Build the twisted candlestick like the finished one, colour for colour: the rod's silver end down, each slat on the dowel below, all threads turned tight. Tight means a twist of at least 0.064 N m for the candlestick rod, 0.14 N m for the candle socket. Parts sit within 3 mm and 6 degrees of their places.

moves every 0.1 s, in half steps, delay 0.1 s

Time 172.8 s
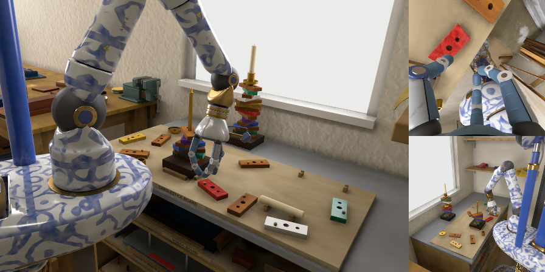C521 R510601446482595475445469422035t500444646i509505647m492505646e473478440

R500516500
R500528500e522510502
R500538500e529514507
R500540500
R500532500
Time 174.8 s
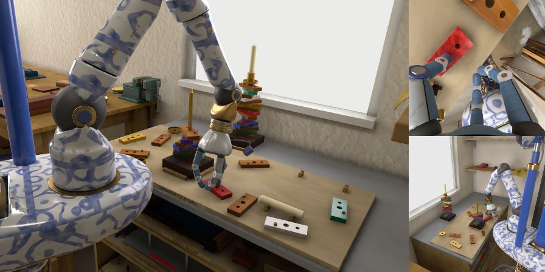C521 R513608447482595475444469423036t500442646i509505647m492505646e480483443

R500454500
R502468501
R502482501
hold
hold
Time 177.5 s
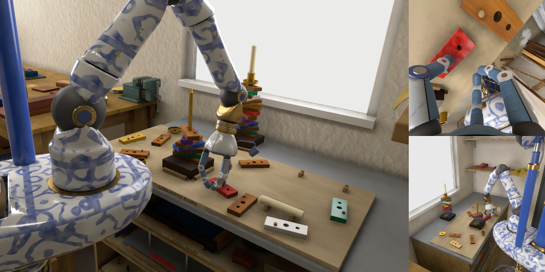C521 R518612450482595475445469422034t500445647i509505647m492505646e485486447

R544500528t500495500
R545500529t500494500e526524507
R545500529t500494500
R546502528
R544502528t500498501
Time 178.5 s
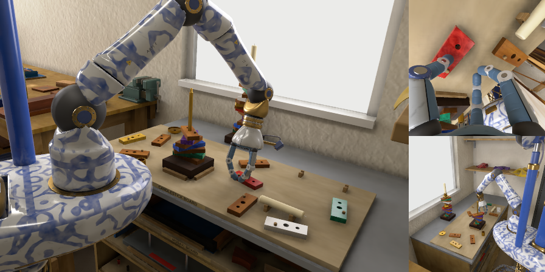C521 R537612463482595475445469422034t500445647i509505647m492505646e495497452

Rt500497499
R500498500t500496499
R500488500t500494500
R502476501500496500500t500496501
R502474508503476499500t500501501
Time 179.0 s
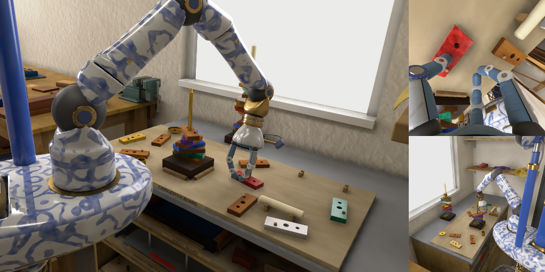C521 R537610463482595475445469422037t500441646i509505647m492505646e494496452

R505478518507450500500t500504501
R506486523509426501500
R508496524511410502500t500502500
R508500524511404505500e497488479
R508500524510402507500e503490473
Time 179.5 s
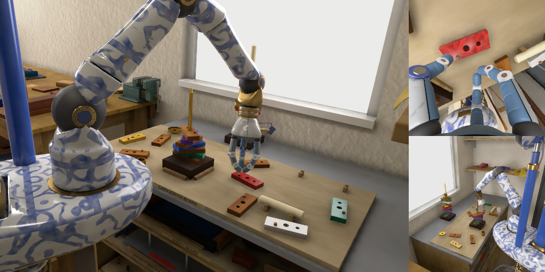C521 R539607468496597476500476403035t500444647i509505647m492505646e490492450

R508498522509404508500
R508498522508402510500
R507500519505402510500
R509500520504402512500
R509500523501402513500
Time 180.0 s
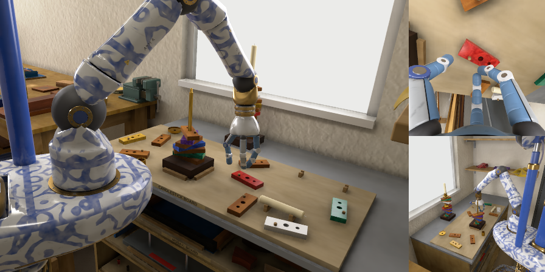C521 R541607475506599485584487448035t500444647i509505647m492505646e493491443

R509500523499404513500e524514477
R508502524497402512500e525518480
R508502524495404511500e523518486
R508500524492412509500e520518494
R509500523493426507500
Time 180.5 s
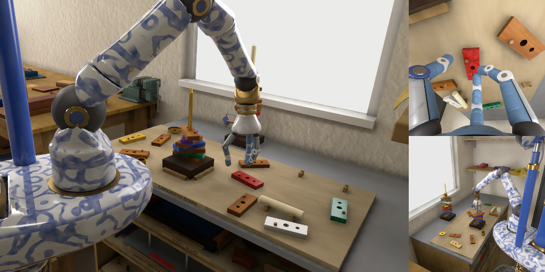C521 R544607482508599487595497532035t500444647i509505647m492505646e499495439

R505500518495448504500
R504500512496468502500
R501500506499484502500
hold
hold
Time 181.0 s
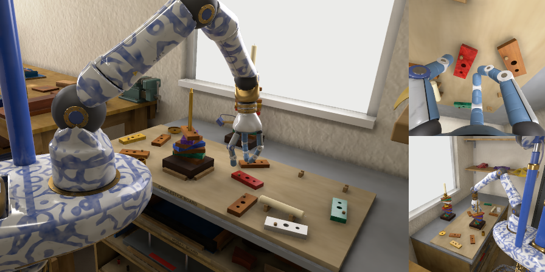C521 R545607485509599487582500557035t500444647i509505647m492505646e500497439

hold
R497510501500494500500
R494520501500488500500
R493536503500484500500
R493544503501484498500
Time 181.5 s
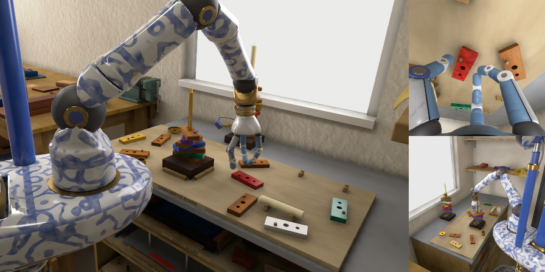C521 R544610485509599488579500562035t500444647i509505647m492505646e501498439

R494542501
R497528501500496500500
R500512500
hold
R498500499
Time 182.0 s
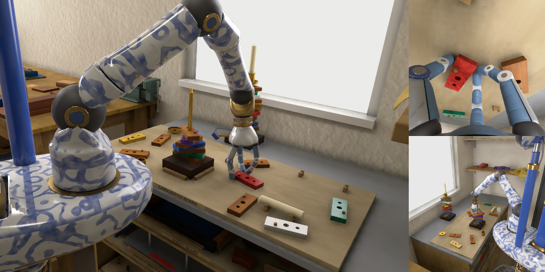C521 R543618485510599489574500567035t500444647i509505647m492505646e503501441

hold
Rt500513500i498499500m501499500
Rt500520500
Rt500519500m501499500
Rt500519499m501499500
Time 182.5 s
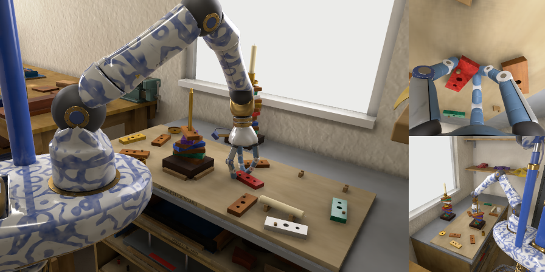C521 R543618485510599489574500567027t500455647i507506647m492505647e503501441

Rt500520497i499495499m502497499
Rt500520496i499491498m503493498
Ri498486497m504489497
Ri496484495m505484495
Ri494483493m506483493
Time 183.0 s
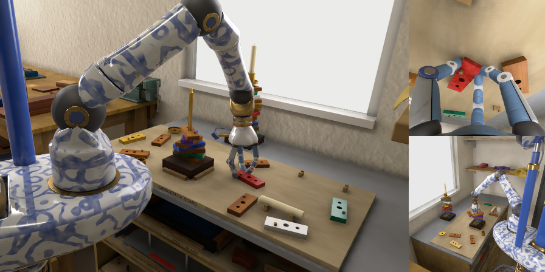C521 R543618485510599489574500567026t500460648i507508648m493508648e503501441

hold
hold
hold
R500488500
R500470500
